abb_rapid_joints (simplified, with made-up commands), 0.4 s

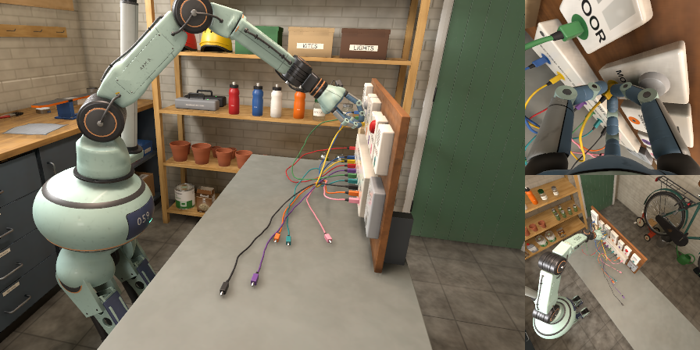R joints -29 31 85 100 -23 -30, 687 281 242, 82 5 -57, 34 -84 42, 11, tips 0 -17 145, 6 2 143, -14 8 145. Torso joints 291. Base. Camera 621 -855 477, -19 91 -36, 98 22 3
MoveAbsJ [-29.1,30.9,85.0,100.2,-22.9,-29.8], v10, fine, tool0;
g_MoveTo 10.5;
Set_thumb [0.0,-17.3,145.2];
Set_index [5.6,1.9,143.3];
Set_middle [-14.4,8.3,145.0];
Set_torso [291.1];
Set_base [0.0,0.0,0.0];

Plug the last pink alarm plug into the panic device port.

MoveAbsJ [-30.7,26.0,88.8,102.8,-24.9,-31.8], v100, fine, tool0;
g_MoveTo 19.4;
Set_thumb [0.0,-18.9,146.2];
Set_index [15.5,8.1,145.7];
Set_middle [-16.7,9.6,146.1];
Set_base [-0.1,0.0,0.0];
